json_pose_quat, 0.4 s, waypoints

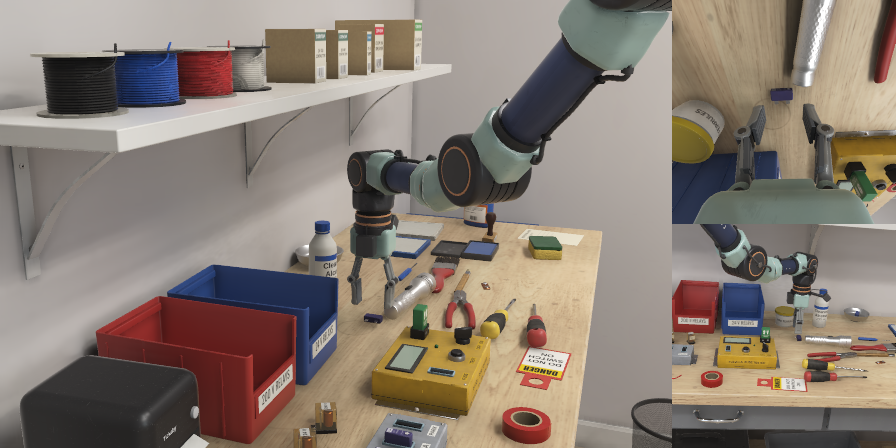R 408 -366 51, -1 0 -100, -100 0 1, 49. Base. Camera 11 815 517, 36 -90 -26, -93 -37 0
{"arm": {"position": [0.408, -0.366, 0.051], "rotation": [0.001, 0.707, -0.707, -0.003], "gripper": 0.049}, "base": [0.000, 0.000, 0.000]}

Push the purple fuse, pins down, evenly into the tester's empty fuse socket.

{"arm": {"position": [0.410, -0.367, 0.016]}}
